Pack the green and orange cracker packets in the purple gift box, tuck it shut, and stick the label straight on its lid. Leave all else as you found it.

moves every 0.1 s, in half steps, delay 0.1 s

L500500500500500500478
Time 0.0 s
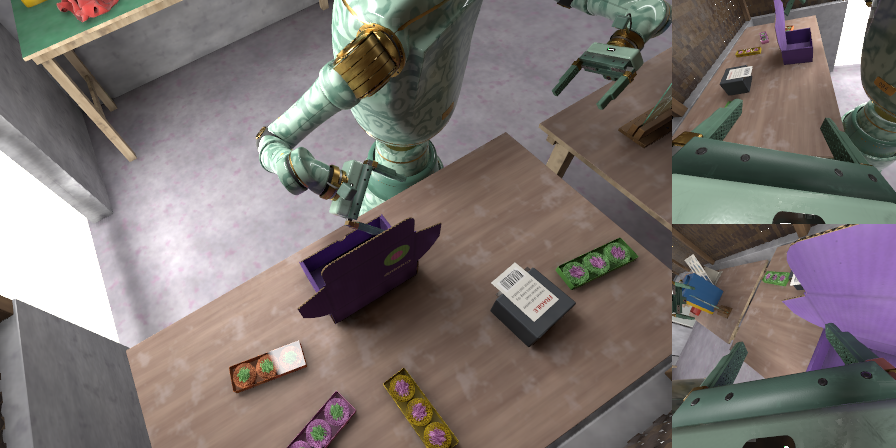C558 R511685369582557493465539414110e438691429 L618682434431544443455536582110e643679533

L491496507502496500500
L478490520506492500500
L479476540508486501500
L493460560512480501500
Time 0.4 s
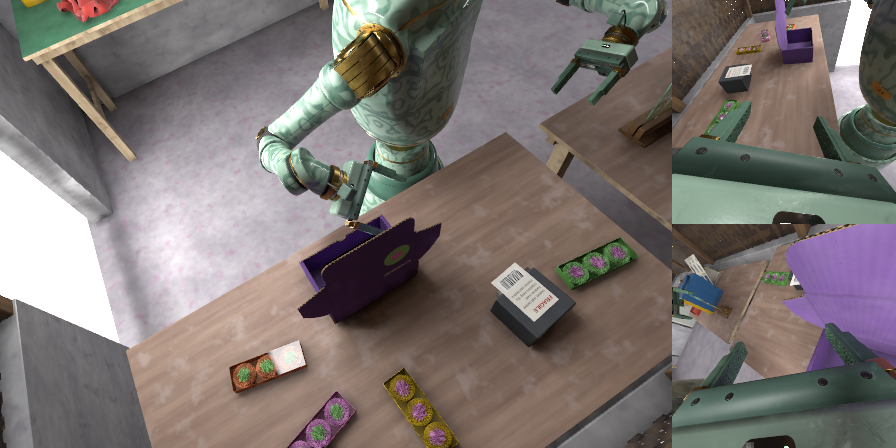C558 R511685369582557493465539414110e438691429 L616682436433546442453535581088e642679536

L510452573516478501500
L526450576516476503500
L538452573516476503500
L544454574516478501500
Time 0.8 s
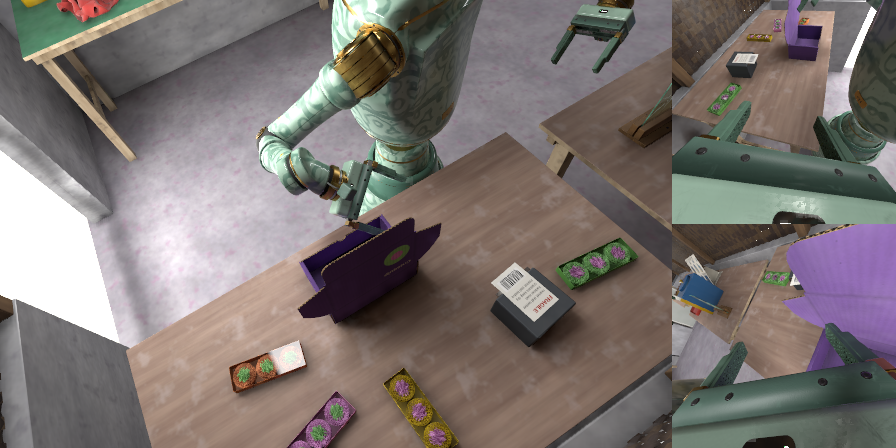C558 R511685369582557493466539414110e438691429 L619671452444552435438525574088e642671552

L548462574514478501500
L550468574514478501500
L545478564512482503500
L534490547510486503500
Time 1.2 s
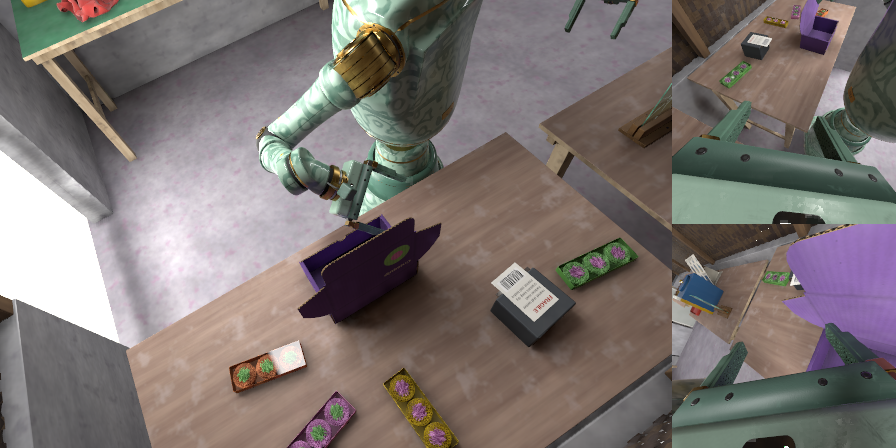C558 R511685369582557493466539414110e438691429 L629663468455559433426517565088e637657569

L520496528506492500500
hold
hold
hold
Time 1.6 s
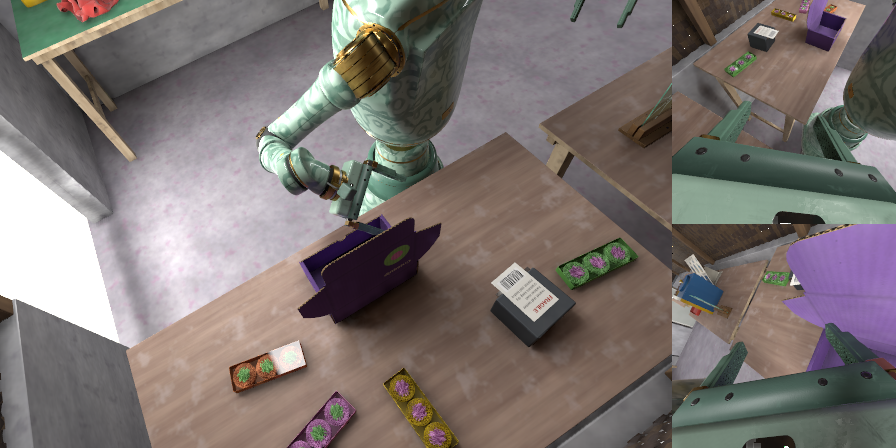C558 R511685369582557493465539414110e438691429 L632663473458561433423515562088e633650575

B500499497
B501497490
B501494480
B501491469
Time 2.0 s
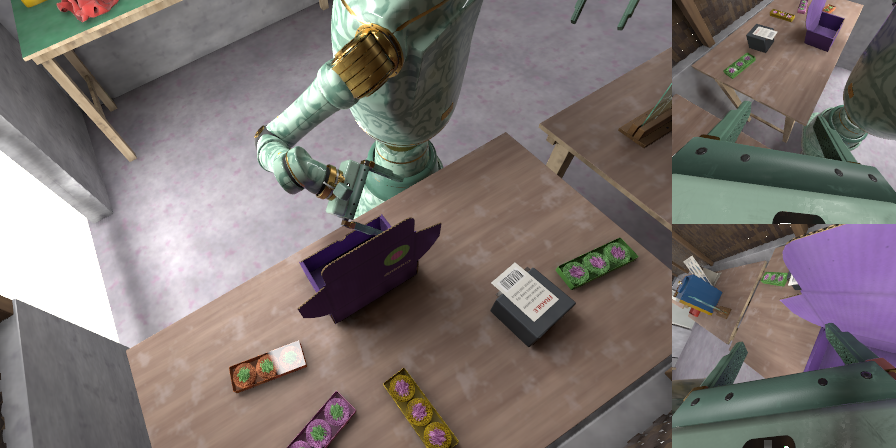C558 R509685369582557491464538415110e437691430 L631663470457561434424515563088e634650573

B502489459
B502486450
B502483442
B502481435
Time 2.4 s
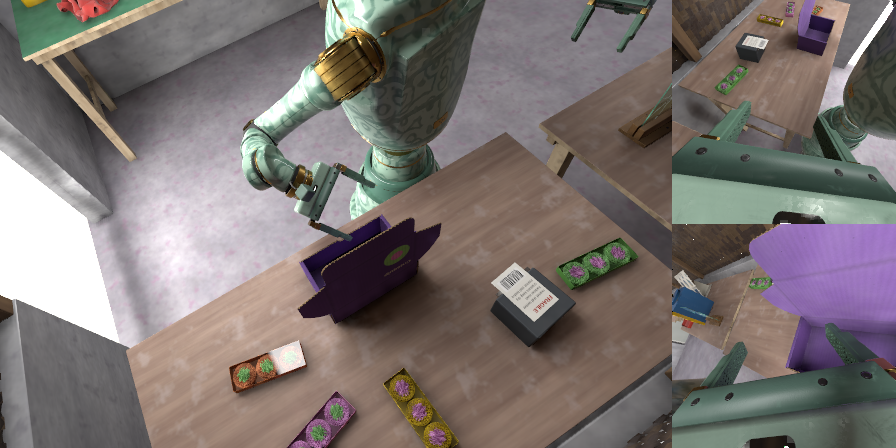C558 R493685367580557482455538420110e429691436 L627663454449561439431515571088e641650555

B503480429
B503479425
B503478422
B503477421
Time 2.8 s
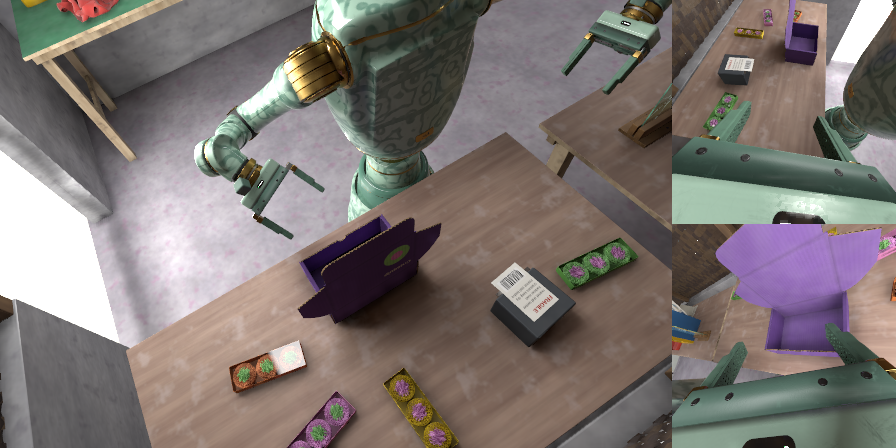C558 R464685369575557466439539431110e415691450 L612663426438561451448515584088e648651522

B502476420
B502477421
B503478424
R502498502 B503479427
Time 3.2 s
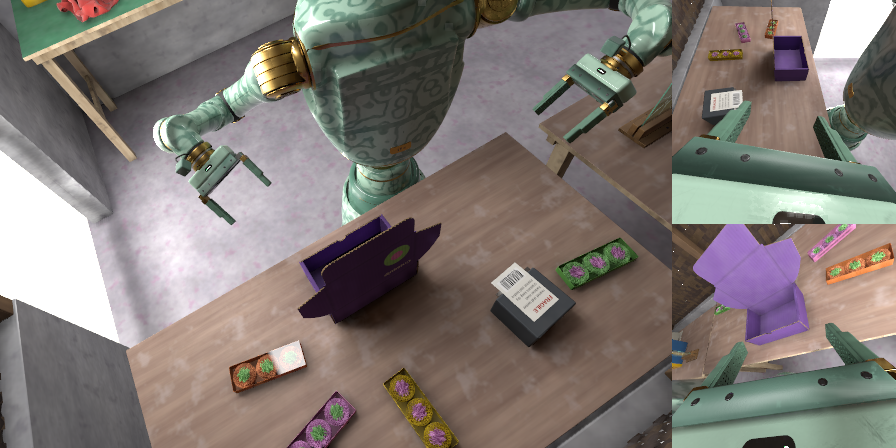C558 R427685380563557447423539450110e403691468 L586663395427561469472515595088e647651483

B502481433
B502483440
B502485447
B502487455
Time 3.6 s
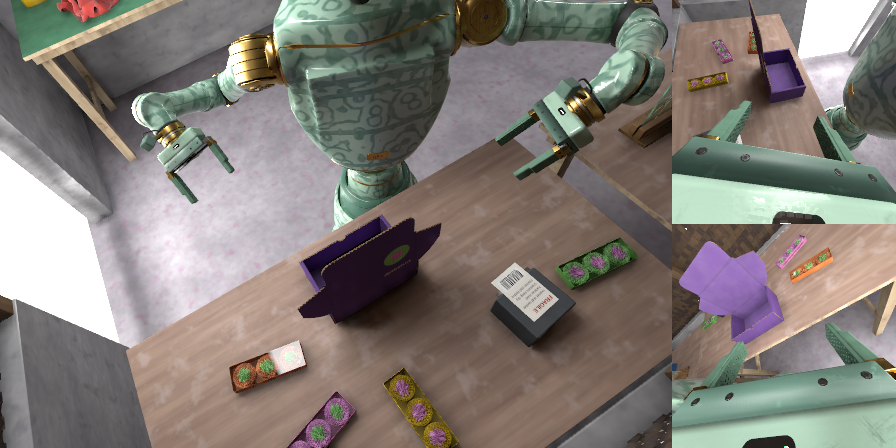C558 R404685394552557436414539466110e397691486 L562663378422561484491515599088e638651451

B502490465
B501493476
B501496486
hold
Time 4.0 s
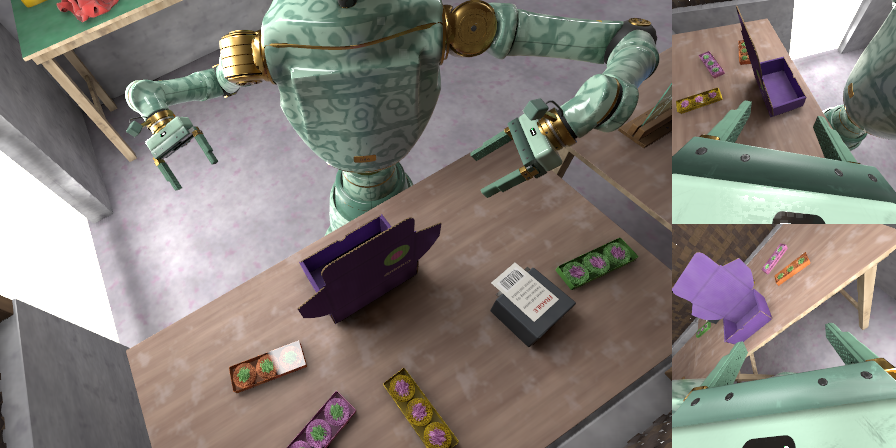C558 R393685402545557431412539474110e395691496 L550663372421561491500515599088e631651435

L502500500
hold
hold
hold
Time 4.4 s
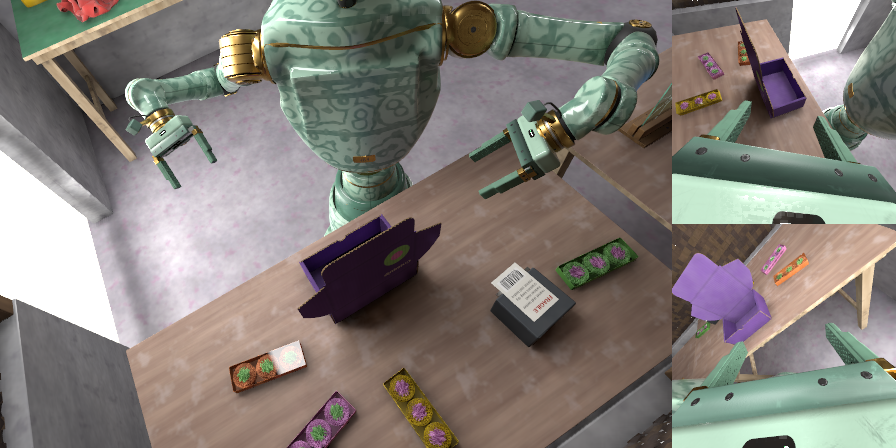C558 R393685402545557431411539474110e395691497 L549663371421561492501515599088e631650434

hold
L518512497502498498500
L541526495502494496500
L563540491502490496500
L579552488504488494500
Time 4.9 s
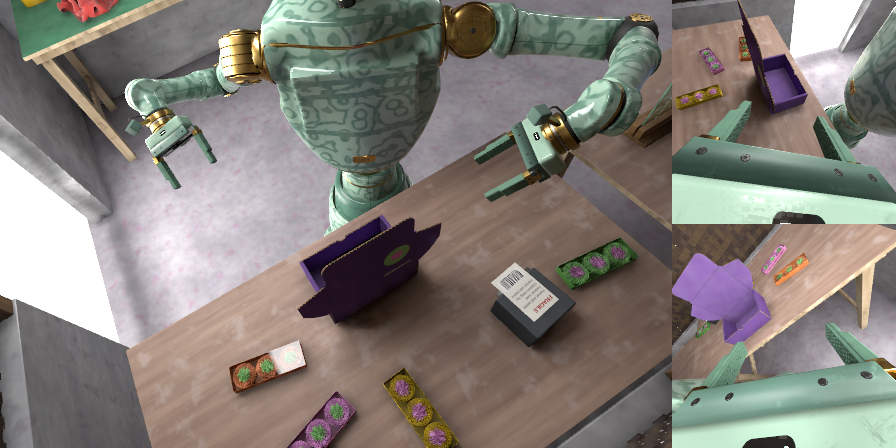C558 R393685402545557431411539474110e395691497 L553665371422562491499514599088e632647437

L585556487507488493500
L587558487507488493500
L587558489507488493500
L587558489505488492500
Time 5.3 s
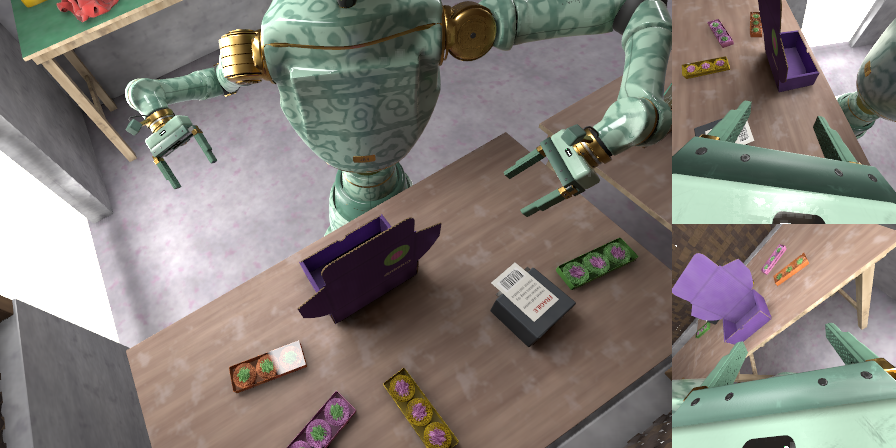C558 R393685402545557431411539474110e395691497 L569675368425565487492510599088e632636444

L587558489505486492500
L587558487507486493500
L587558487507488493500
L587560487507488493500
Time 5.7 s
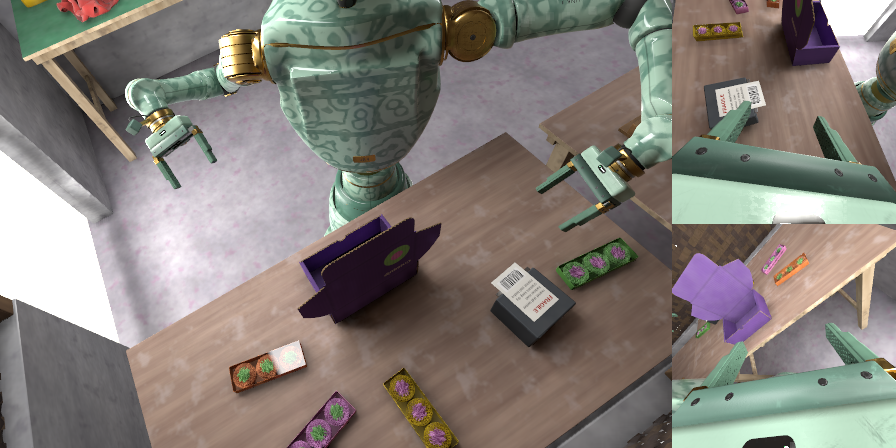C558 R393685402545557431411539474110e395691497 L590690365430569482481506598088e632635445

L585558487507486493500
L585558487507486491500
L585558487507488491500
L585558487505488492500
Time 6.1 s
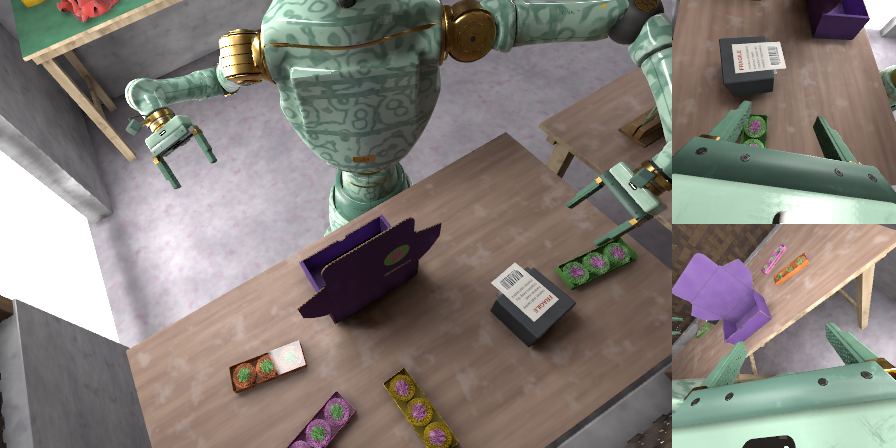C558 R393685402545557431411539474110e395691497 L607701362435573479473503596088e632643442

L584556485505488492500
L579554486507488493500
L561544489504490494500
L541530491502494496500
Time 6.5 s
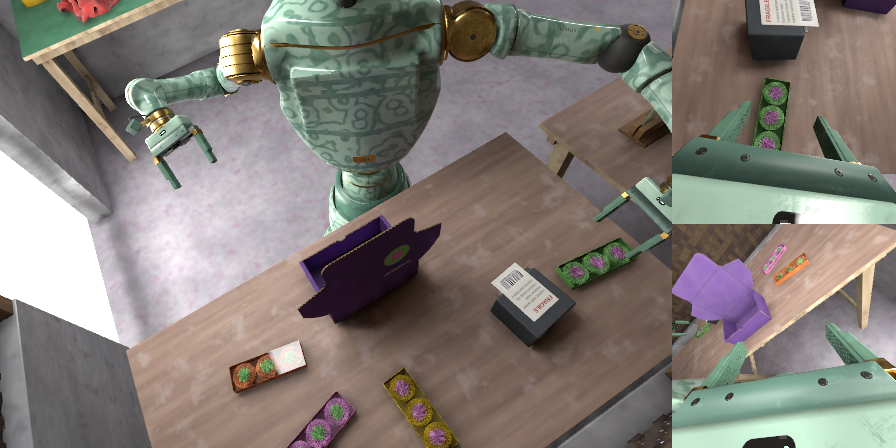C558 R393685402545557431411539474110e395691497 L628714359441577477464501593088e630656436

L521514494502496496500
hold
hold
hold
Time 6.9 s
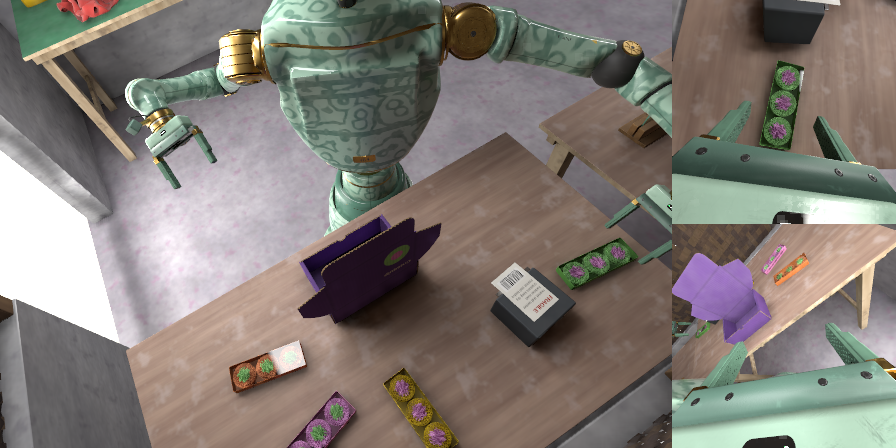C558 R393685402545557431411539474110e395691497 L633719358443579476461500592088e629660432

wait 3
L500498500
hold
hold
L486518495
L473538490
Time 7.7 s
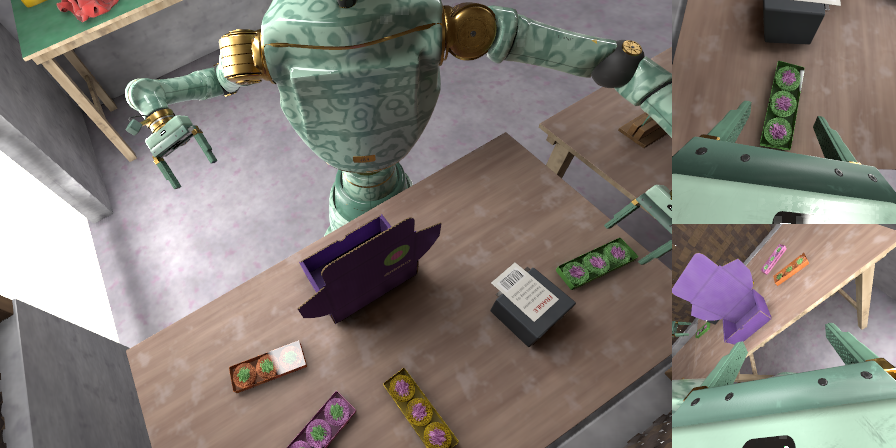C558 R393685402545557431411539474110e395691497 L633718358443579476461500592088e629660432

L465550487500502500500
L465552485
L469548487
L475540492
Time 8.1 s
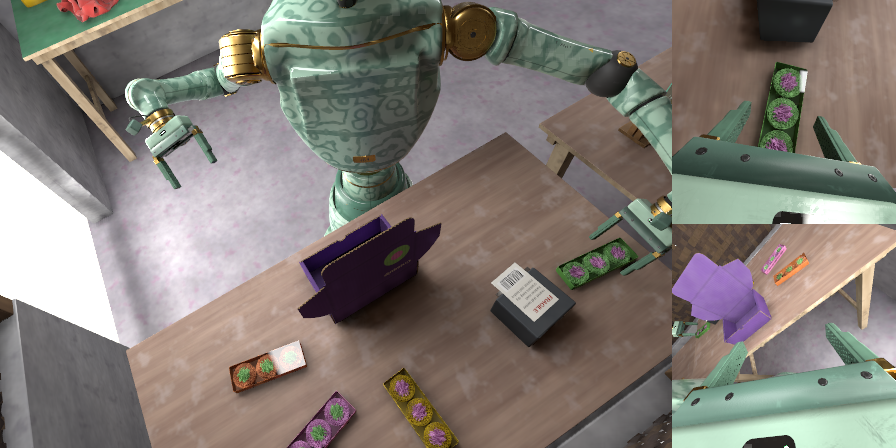C558 R393685402545557431411539474110e395691497 L627727355443579476461500592088e627665430

L481534492
L485528493
L490516495
hold
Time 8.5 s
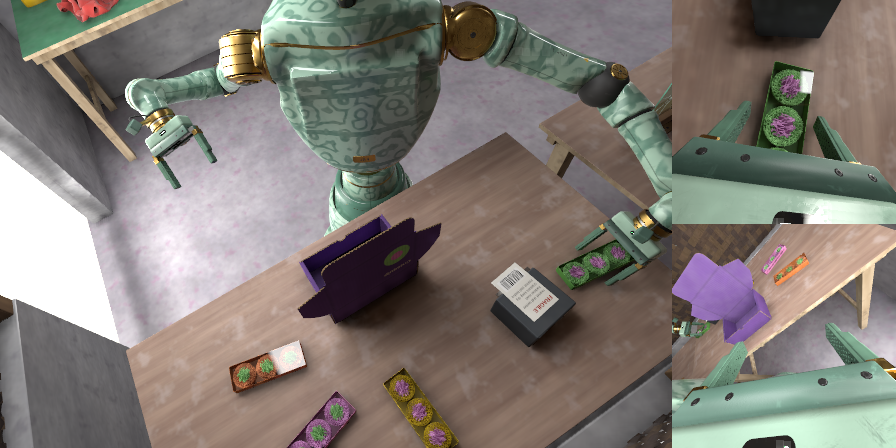C558 R393685402545557431411539474110e395691497 L622736353443579476461500592088e625670428

hold
L500500502500500500465
hold
L500498500
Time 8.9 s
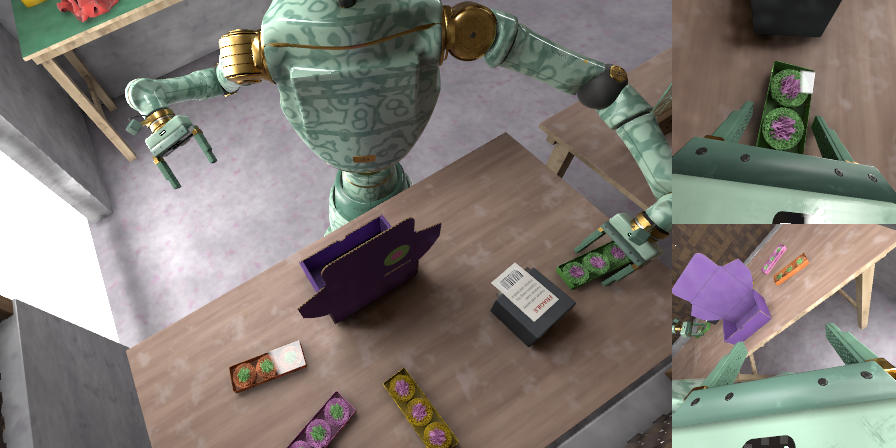C558 R393685402545557431411539474110e395691497 L622737353443579476461500592067e625670428

hold
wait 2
L500496500
L500484500
L500468500
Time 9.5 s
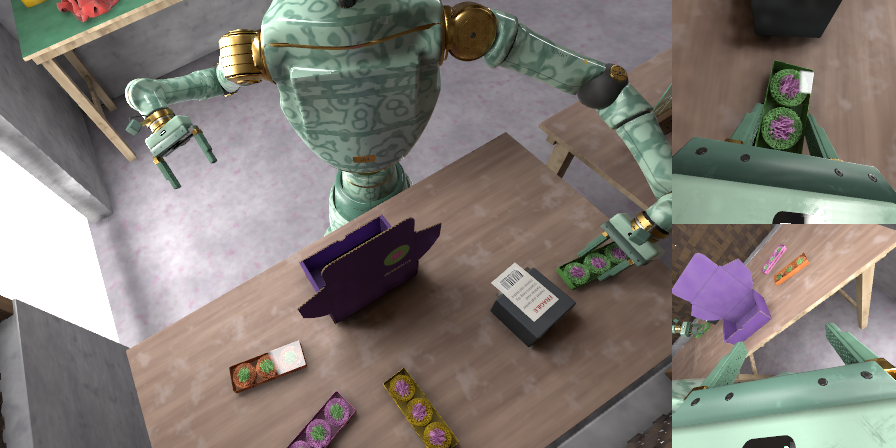C558 R393685402545557431411539474110e395691497 L622736353443579476461500592056e625670428

L500454502
L500448502
L500452500
L500464500
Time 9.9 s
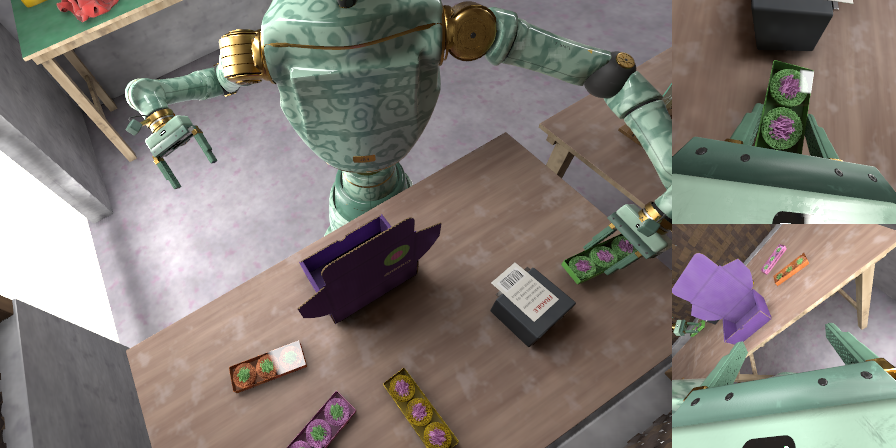C558 R393685402545557431411539474110e395691497 L622728353444579476461500592056e627665431

L500480500
hold
hold
hold
hold
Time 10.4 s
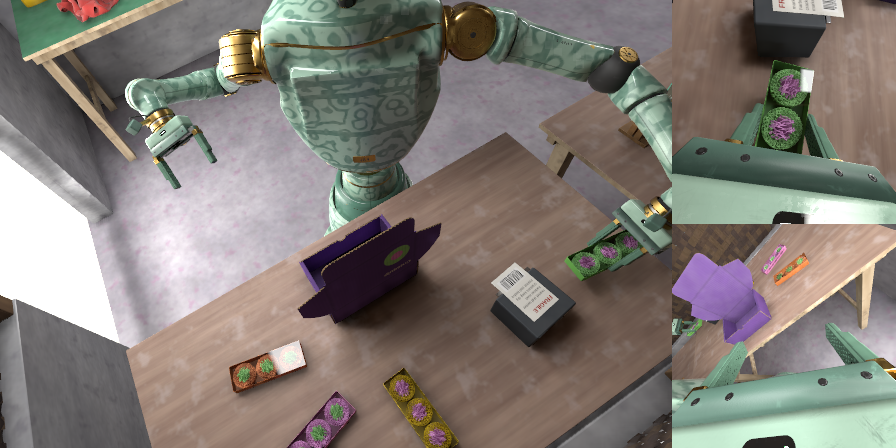C558 R393685402545557431411539474110e395691497 L622723353443579476461500592056e628663432

hold
B500498502
B501491508
B502482517
B503473526
B504465535
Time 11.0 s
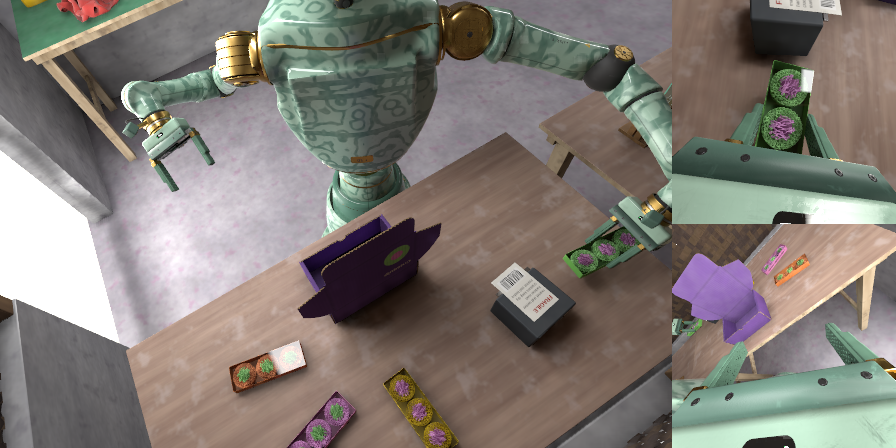C558 R392685399546557432412538472110e391691494 L621723356444579475459500591056e625663435

B505458543
L498498500 B507452549
B508446553
B508442557
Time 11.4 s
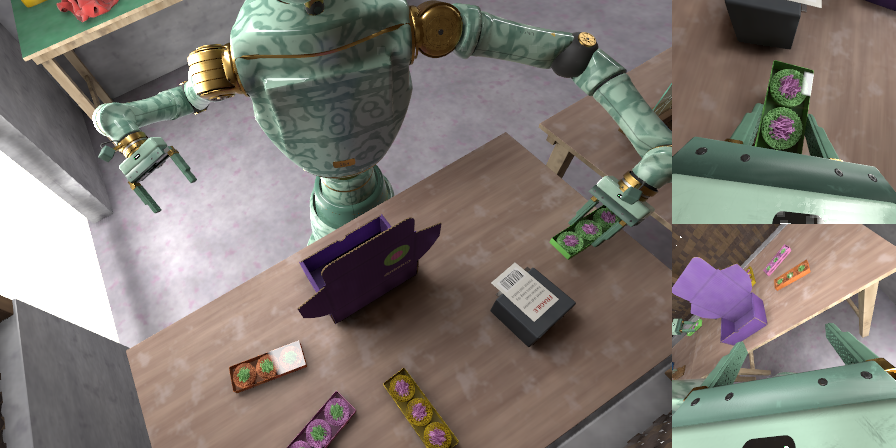C558 R384685387553557437415538463110e371691478 L617723368447579469450500587056e610663448

B508441559
B508441559
B508442557
B508445555
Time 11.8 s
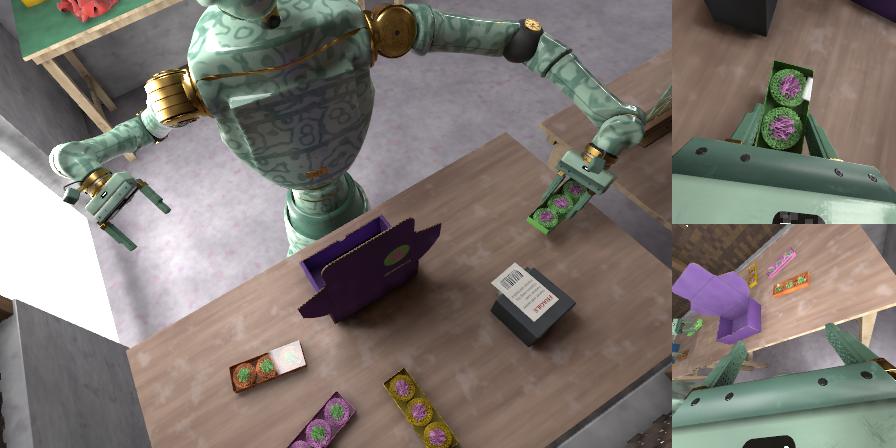C558 R373685362565557449424539447110e345691452 L605723388454579460434500575056e587663465

B507449551
B506455545
B505462538
B504469530
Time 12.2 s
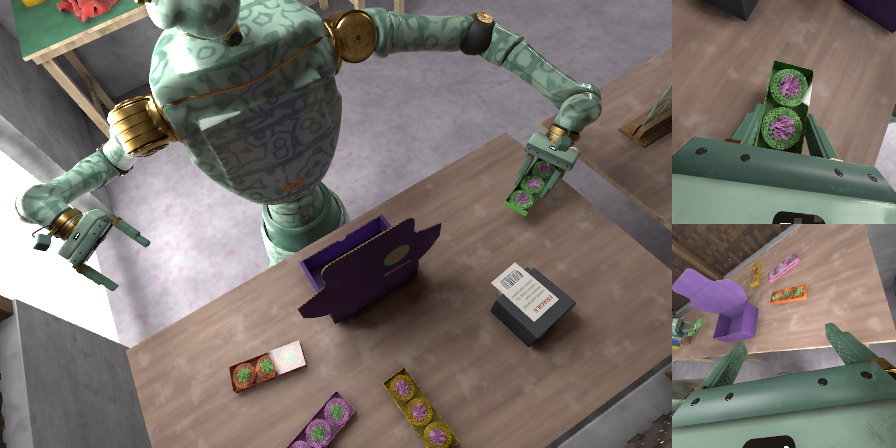C558 R369685343571557458432539437110e327691426 L595723401460579454424500565056e564663475

B502478521
B501488512
hold
hold
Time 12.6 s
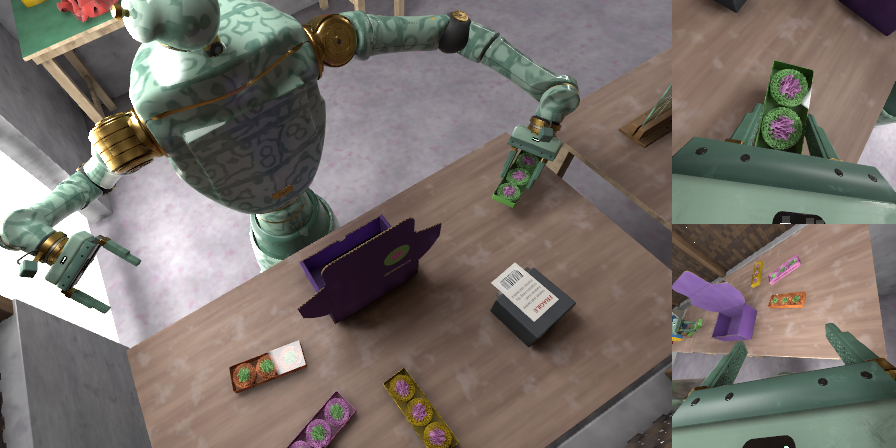C558 R367685331574557465438539432110e320691413 L588723408464579450419500559056e553663479

hold
hold
R513508493498494502478 L477492490500504500500
R529516484496486504500 L452488478500510500500
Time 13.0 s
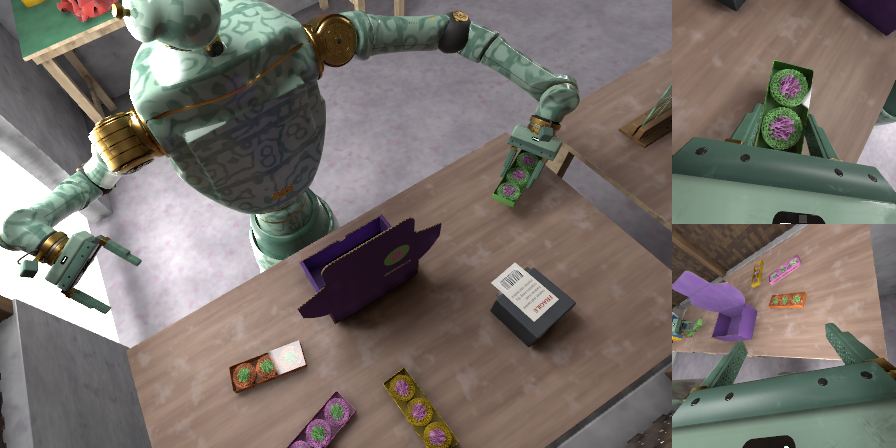C558 R368685331574557465438539432110e320691413 L588723408464579450419500559056e553663479

R544524476491476507500 L427482466500514500500
R555530470489470509500 L409476460500516500500
R559534469489468509500 L399472458498516502500
R559534469489468509500 L397470459498514502500
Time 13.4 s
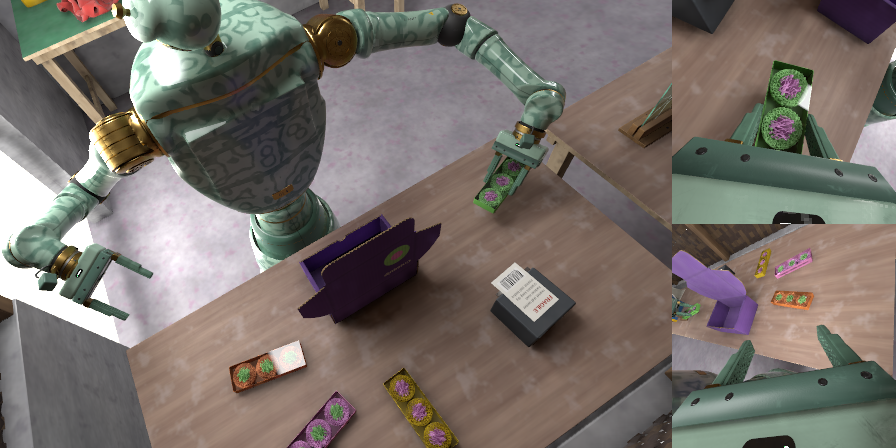C558 R377690327576559474448532421088e318691404 L574720401460580454425500566056e553659482

R561534469489468509500 L395468461498512502500
R561536469489468509500 L395470463500512502500
R559536469489468509500 L395472463500512502500
R559534467487468509500e507488412 L395474461500510502500
